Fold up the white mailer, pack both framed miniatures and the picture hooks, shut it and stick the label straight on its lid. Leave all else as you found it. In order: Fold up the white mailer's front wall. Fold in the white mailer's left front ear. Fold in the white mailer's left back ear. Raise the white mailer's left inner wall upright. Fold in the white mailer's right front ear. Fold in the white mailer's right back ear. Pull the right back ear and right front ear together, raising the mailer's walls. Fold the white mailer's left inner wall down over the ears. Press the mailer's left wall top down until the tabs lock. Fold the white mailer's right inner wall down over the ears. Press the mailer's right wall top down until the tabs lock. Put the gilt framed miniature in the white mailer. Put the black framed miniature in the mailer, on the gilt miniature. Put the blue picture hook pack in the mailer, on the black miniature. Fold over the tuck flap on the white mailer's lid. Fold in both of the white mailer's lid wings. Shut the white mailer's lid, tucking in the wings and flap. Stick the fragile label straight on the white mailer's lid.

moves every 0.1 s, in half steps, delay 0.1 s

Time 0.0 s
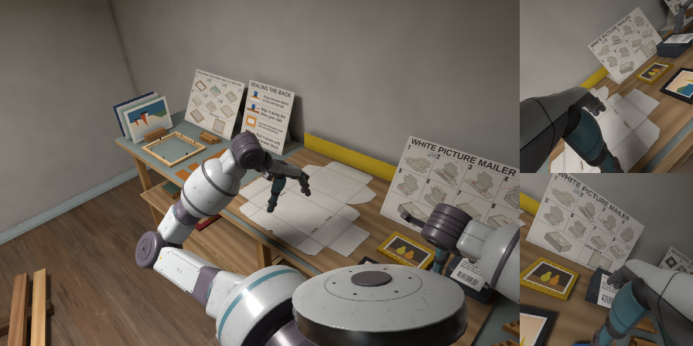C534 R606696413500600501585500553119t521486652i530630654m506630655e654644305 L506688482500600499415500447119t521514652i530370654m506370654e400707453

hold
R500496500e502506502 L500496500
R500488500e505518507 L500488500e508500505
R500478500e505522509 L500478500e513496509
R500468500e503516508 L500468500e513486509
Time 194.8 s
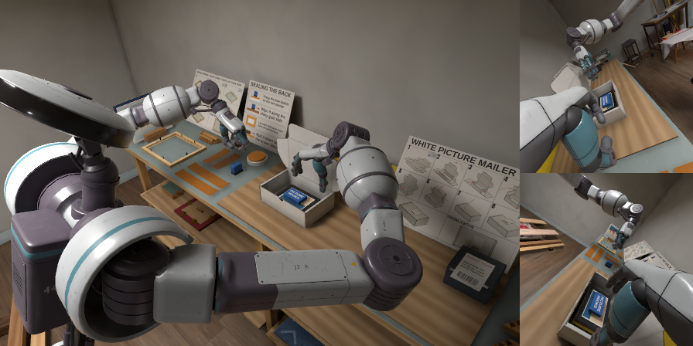C534 R525685506491599510434487574094t521497653i528620655m506603652e548652373 L460687566507600494422509563016t524467633i526416635m508446593e335646550

Rt500489499i493510498m502452452
Rm501473454
Rt500497499m501490477
Rm501497491
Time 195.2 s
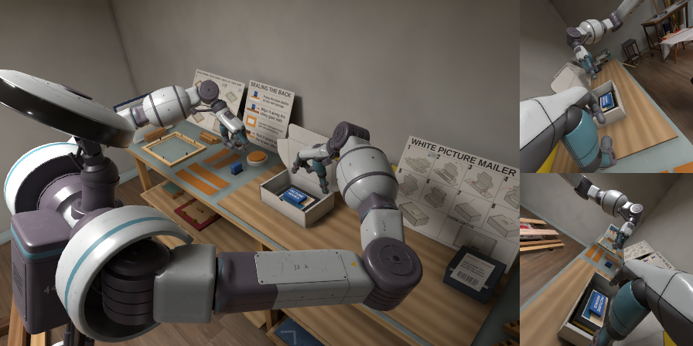C534 R525685507491599510434487574084t521487652i522628653m508555598e548652373 L460687566507600494422509563016t524467633i526416635m508446593e335646550

Rm501499495
hold
Rm500500497
hold
hold
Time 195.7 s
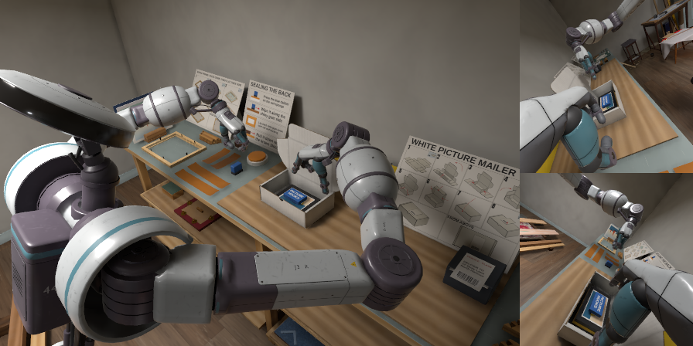C534 R525685506491599510434487574084t521486652i521628653m508554593e548652373 L460687566507600494422509563016t524467633i526416635m508446593e335646550

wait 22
R522466496503500503500t500507502i500498501 L518506481503504503500t500502500i500498500
R546432491506500505500t500511502i500495502 L535512462504508504500t500505500i499495500
R560414488507500507500 L545516451506510505500t500508500i499492500
R560420488506500505500i500495501e507470495 L545516451506510508500t499510505i498490505
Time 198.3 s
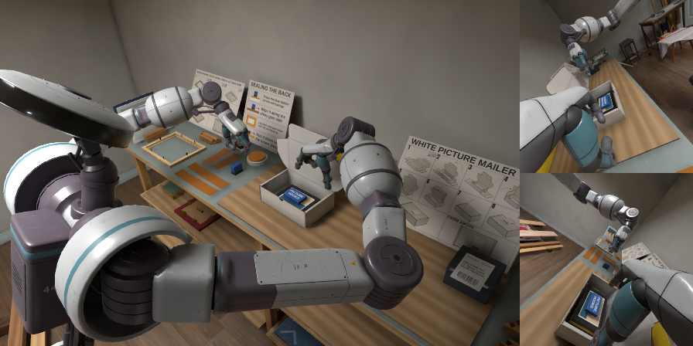C534 R530675506489599513435483574074t522495653i522624654m508554593e549649372 L464688561505600496425506566021t524471633i525413635m508446593e340648550

R559418489506500505500i500497500e507466498 L543516453506510508500t497511511i498493508e546502507
R556418492506500505500i500499499e504466504 L543514456506510505500t496510515i497490514e547500505
R551422503506500505500i500502498e502468518 L542514454506510505500t499509514i498490514e545504504
R542430522504500504500 L542516454506510505500t502508508i499491509e548506504
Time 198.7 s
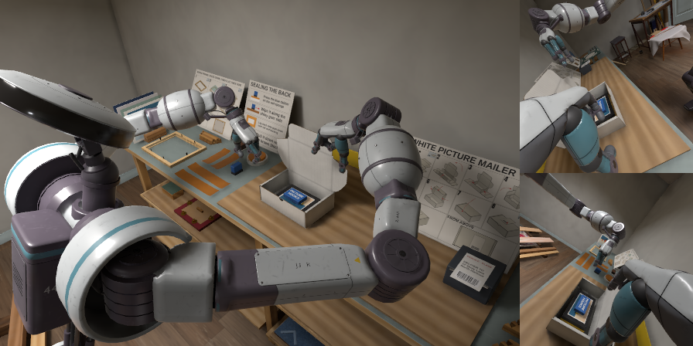C534 R543658504485597518436477573067t521497654i522615657m508554593e550642373 L473692551499600500430499571042t521484647i522399648m508446593e351649551

R517458556 L542516454506510505500t502511504i500490504
R491484584t500503500i500501500 L543514456506510505500t502511501i500490501
R475504602t500501500i499500500 L542516454505510507500t501510500i500491500
R473506595501502499500e478488583 L542516454505508507500t499507500
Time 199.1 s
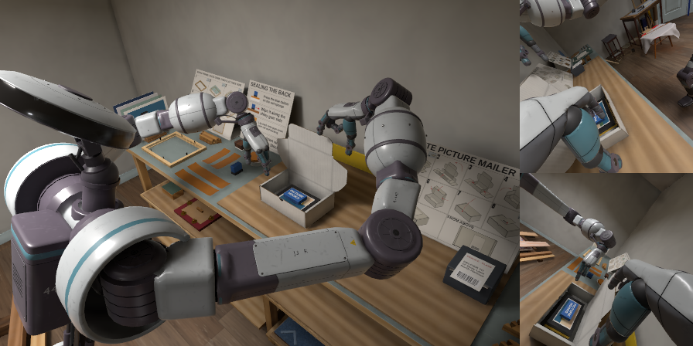C534 R545651516483597519436475572067t521499654i522619655m508554593e547638389 L482695542495600505435493576061t523497653i521386655m508446593e362650552

R481504559 L542514454506508505500t498504500
R495500520t500499500 L542514452506510505500
R501502499 L543514450506510505500
L542512454506510505500e554500495
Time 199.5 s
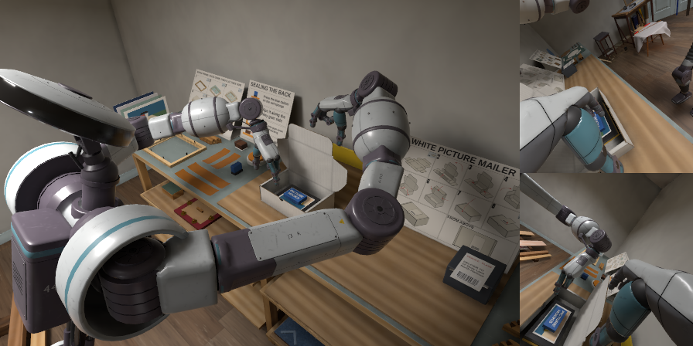C534 R542651527483597519436475573068t521498654i521618655m508554593e545637395 L490699532491599509441487580068t522503653i521382654m508446593e374652551

L526518475e534498496
L508524491
L499522501
L497522500
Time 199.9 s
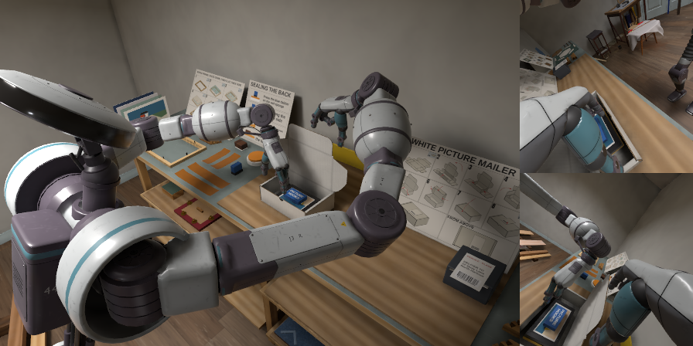C534 R542651527483597520436474573068t521498654i521618655m508554593e545637395 L495702527489599512444484581068t522503653i521382654m508446593e379652550

L500522500
R501500499 L501520499
L500514500
L500508500
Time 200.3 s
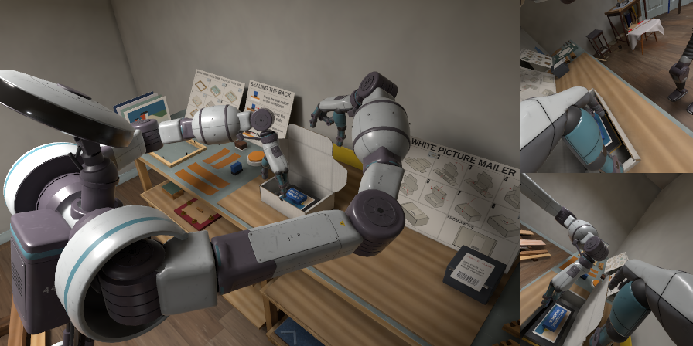C534 R542651526483597520436474573068t521498654i521618655m508554593e545637395 L495707527489599511444484581068t522503653i521382654m508446593e378654549

L499520501
L500536500
L500532500
hold
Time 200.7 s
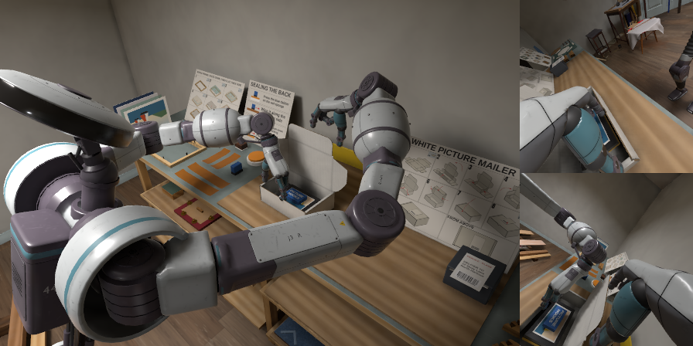C534 R541651526483597520436474573068t521498654i521618655m508554593e545637395 L495711527489599512444484581070t522505653i521382654m508446593e378656549

Lt500497500
Lt500496501
Lt500495501
hold
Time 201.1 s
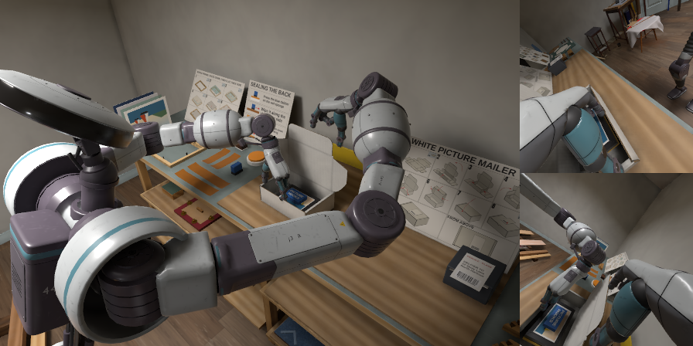C534 R542651526483597520436474573068t521498654i521618655m508554593e545637395 L495711527488598513444483581071t522505652i521382654m508446593e379656549

Lt499494501
R502500504
hold
Lt500493501
Lt500493502
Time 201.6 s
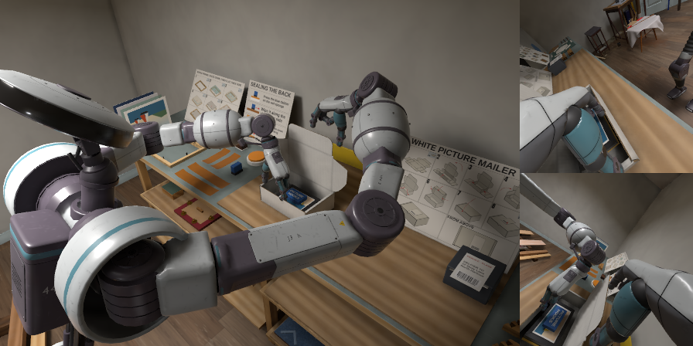C534 R542651527483597520436474573068t521498654i521618655m508554593e545637395 L495711527488598513444482581070t521504653i521382654m508446593e379656549

hold
R503510503 Lt499493501
R504524504
R506532505 Lt499493501
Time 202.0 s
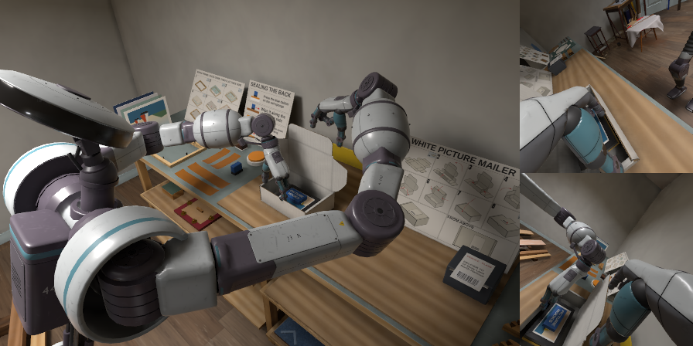C534 R542653527484597520436474573068t521498654i521618655m508554593e545638395 L495711527488598513444482581069t521503653i521382654m508446593e379656549

R504530504 Lt500493501
R503522503
R501512501
R500510503i501499500 Lt500493501
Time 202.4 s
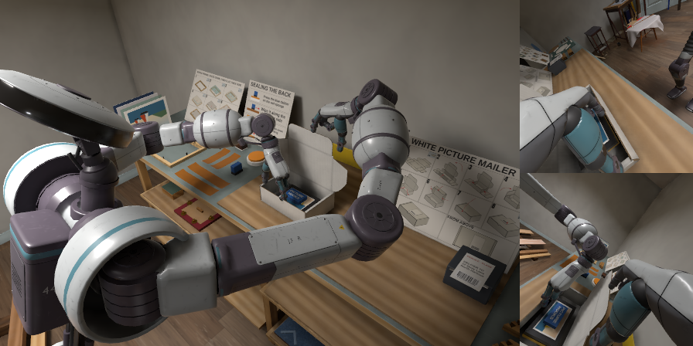C534 R542657527483596520436474572069t521498654i520620654m508554593e545641395 L495711527488598513444482581068t521503653i521382654m508446593e379656549

hold
Ri501498501
R497510500i501497501
R490514493 Lt500492501
